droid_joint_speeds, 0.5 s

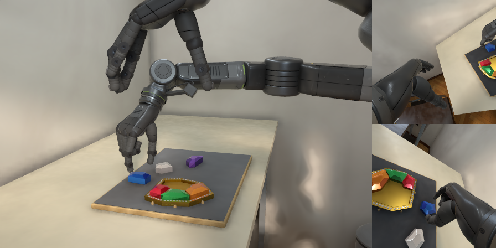R joints 106 31 -95 44 123 -66 -53, 705 -223 58, 0 0 -100, 49 87 0, 33, tips 15 14 124, 15 79 125, 7 44 74, -10 40 66, -22 39 59. L joints 122 23 -74 85 73 -98 59, 585 68 277, 0 0 -100, -100 0 0, 96, tips 15 12 123, 21 -106 124, 4 -106 125, -13 -107 122, -28 -104 102. Torso joints 148. Camera 493 525 321, 13 -97 -22, -99 -13 -1

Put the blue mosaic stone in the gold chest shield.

[-0.01, -0.01, 0.01, -0.02, 0.00, 0.00, -0.01, 0.66, 0.000, 0.000, 0.000, 0.000, 0.002, 0.000, 0.000, 0.000, 0.000, 0.000, 0.000, 0.000, 0.000, 0.000, 0.000, 0.00, 0.00, 0.00, 0.00, 0.00, 0.00, 0.00, 0.00, 0.000, 0.000, 0.000, 0.000, 0.000, 0.000, 0.000, 0.000, 0.000, 0.000, 0.000, 0.000, 0.000, 0.000, 0.000, 0.000]
